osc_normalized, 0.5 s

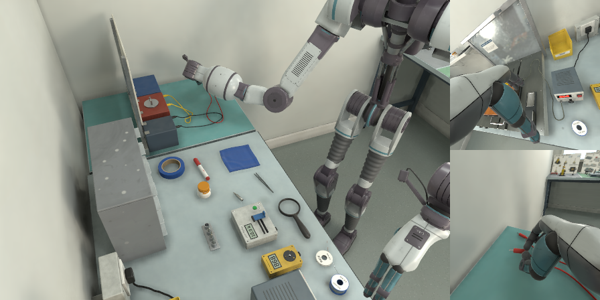R 209 -848 43, -16 -52 -84, -94 33 -3, 0, tips 25 44 133, 27 69 136, 9 56 78. L 755 394 320, 0 0 -100, -100 0 0, 119, tips 21 13 152, 30 -130 154, 6 -130 154. Base. Camera 1286 408 1088, -51 -52 -69, -70 71 -2

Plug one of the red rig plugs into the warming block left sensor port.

[0.499, 0.217, 0.062, -0.044, -0.024, 0.774, 0.99, 0.004, 0.012, -0.005, 0.000, -0.006, -0.006, 0.000, 0.000, 0.000, 0.000, 0.000, 0.000, 0.000, 0.000, 0.000, -1.00, 0.000, 0.000, 0.000, 0.000, 0.000, 0.000, 0.000, 0.000, 0.000, 0.000, 0.000, 0.000]
